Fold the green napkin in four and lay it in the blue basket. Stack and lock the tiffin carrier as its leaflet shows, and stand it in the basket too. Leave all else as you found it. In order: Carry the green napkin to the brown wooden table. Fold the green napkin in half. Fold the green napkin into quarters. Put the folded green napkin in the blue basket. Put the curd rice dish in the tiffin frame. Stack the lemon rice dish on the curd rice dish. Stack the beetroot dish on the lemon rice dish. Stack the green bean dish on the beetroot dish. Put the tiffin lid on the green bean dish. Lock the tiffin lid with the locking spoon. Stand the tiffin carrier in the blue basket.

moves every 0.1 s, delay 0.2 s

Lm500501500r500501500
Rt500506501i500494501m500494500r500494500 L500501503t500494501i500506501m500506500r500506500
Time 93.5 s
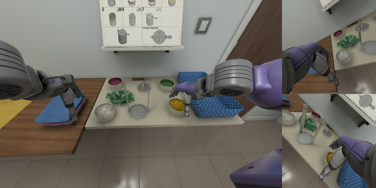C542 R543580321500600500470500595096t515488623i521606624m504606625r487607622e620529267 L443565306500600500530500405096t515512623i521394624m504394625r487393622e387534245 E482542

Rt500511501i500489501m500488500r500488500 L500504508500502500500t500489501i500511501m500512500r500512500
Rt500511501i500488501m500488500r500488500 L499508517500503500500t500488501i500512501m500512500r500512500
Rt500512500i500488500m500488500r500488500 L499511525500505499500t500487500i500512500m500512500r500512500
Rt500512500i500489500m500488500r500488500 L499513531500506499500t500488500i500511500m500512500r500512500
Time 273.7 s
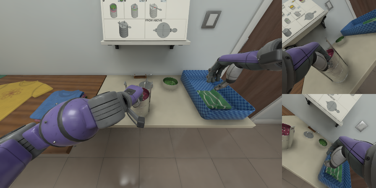C542 R567550319499599514491486599024t515527625i521566625m504566625r487567622e620545248 L498580323509593535466536413000t517460623i521445626m506449624r488448621e415573276 E500542

Lt500502500i500498500m501498500r500498500
Lt499506500i500494499m501494500r500493500
Lt498507500m499493501r499492500
Lt498505500i500496499m499494501
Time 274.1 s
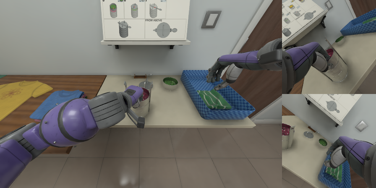C542 R567550319499599514491486599024t515527625i521566625m504566625r487567622e620545248 L498580323509593535465536413004t517463624i521442626m506446624r488445621e415573276 E500542

Lt499502501i500499500m498496501
R500501501t500502500r500498500 L500498500t499503501i500497500m499495501r500495500
R499506507t500501500i500498500m500498500 L500490500t500503501m499495501
R498512516501498500500 L501479499
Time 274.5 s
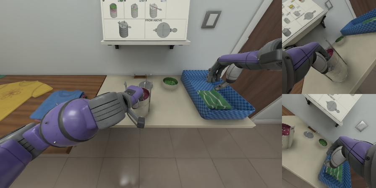C542 R567550319499599514491486599024t515528625i521566625m504566625r487567622e620545248 L498580323509593535465536413015t515468624i521437625m505439625r487438621e415573276 E500542

R496519527502496500500m500499500 L507470492498498500500t500503500i500498500m500497500r500497500e515485520
R495525537503496500500 L509464488496496500500m500498500
R494529541504496501500 L492467495495494500500
R493531542504495501500 L471472504494493500500
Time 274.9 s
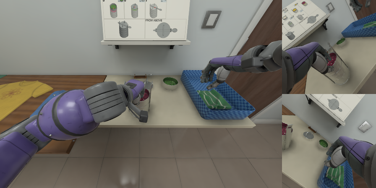C542 R566558330498599516487484598021t515529625i521565625m504565625r487565622e617551253 L500568320508594533468533411022t515472625i521434625m504434625r488434621e421568284 E500542

R492530542504495501500 L456478508494493500500
R493530543504495501500 L451483508495494501500
R494530543504495500500 L449487505496495501500
R493531544504495500500 L448489502496495501500
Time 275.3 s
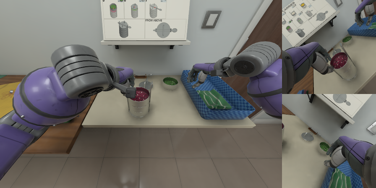C542 R563570348495598521480479596021t515529625i521564625m504565625r487565622e610560259 L484559322505597526477526406023t515473625i521434625m504434625r488433621e413561283 E500542

R493530543504495501500 L448491500496496500500e460488472
R493531543504495501500 L447491499496496500500
R494529542505495501500 L449492498496496500500
R494527540505496501500 L449492497497495500500
